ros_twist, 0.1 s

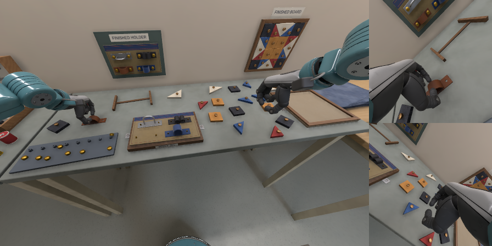R 473 -309 132, 0 0 -100, 100 0 0, 4, tips 18 33 107, 18 61 108, 6 44 74. L 641 318 21, 0 0 -100, -100 -7 0, 11, tips 18 -28 107, 18 -63 108, 6 -43 70. Base. Head -9 46. Camera 207 -12 380, 69 -11 -72, -15 -99 0

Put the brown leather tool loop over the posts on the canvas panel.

right_twist: {linear: {x: 0.000, y: 0.000, z: 0.000}, angular: {x: 0.00, y: 0.00, z: 0.00}}
right_gripper: {position: 0.004}
right_thumb: {thumb_x: 0.000, thumb_y: 0.000, thumb_z: 0.000}
right_index: {index_x: 0.000, index_y: 0.000, index_z: 0.000}
right_middle: {middle_x: 0.000, middle_y: 0.000, middle_z: 0.000}
left_twist: {linear: {x: 0.000, y: 0.000, z: 0.000}, angular: {x: 0.00, y: 0.00, z: 0.00}}
left_gripper: {position: 0.000}
left_thumb: {thumb_x: 0.000, thumb_y: 0.000, thumb_z: 0.000}
left_index: {index_x: 0.000, index_y: 0.000, index_z: 0.000}
left_middle: {middle_x: 0.000, middle_y: 0.000, middle_z: -0.012}
cmd_vel: {linear: {x: 0.000, y: 0.000}, angular: {z: 0.00}}
head: {pan: 0.00, tilt: 0.00}
